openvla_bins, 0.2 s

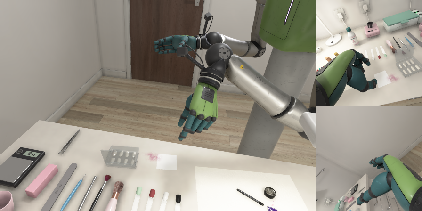R 39 -241 855, -62 45 -65, -79 -29 54, 96, tips 15 -12 123, 21 106 124, 4 106 125, -13 107 122, -28 104 102. L 65 64 588, -42 75 51, 6 -54 84, 27, tips 16 -20 124, 16 -80 126, 6 -44 73, -10 -40 65, -21 -39 59. Camera 499, 4 -84 -55

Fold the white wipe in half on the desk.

128 128 128 128 128 128 255 128 128 128 128 128 128 128 128 128 128 128 128 128 128 128 122 140 141 127 142 107 81 128 124 127 128 132 127 127 128 129 128 128 128 127 128 128
